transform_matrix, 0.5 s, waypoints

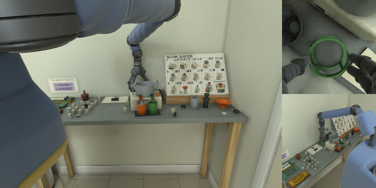R 955 -158 83, 0 1 -100, -74 68 1, 85, tips 0 -54 177, 15 53 178, -15 53 178. Base. Camera -116 -451 426, 91 24 -33, 24 -97 -4
matrix: -0.678 -0.736 -0.005 0.955 -0.736 0.677 0.005 -0.158 -0.001 0.007 -1.000 0.083; gripper: 0.085; thumb: 0.000 -0.054 0.177; index: 0.015 0.053 0.178; middle: -0.015 0.053 0.178
base: 0.000 0.000 0.000

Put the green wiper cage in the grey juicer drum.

matrix: -0.677 -0.736 -0.003 0.955 -0.736 0.677 0.005 -0.158 -0.002 0.005 -1.000 0.075; gripper: 0.079; thumb: 0.000 -0.049 0.177; index: 0.015 0.048 0.178; middle: -0.015 0.048 0.178
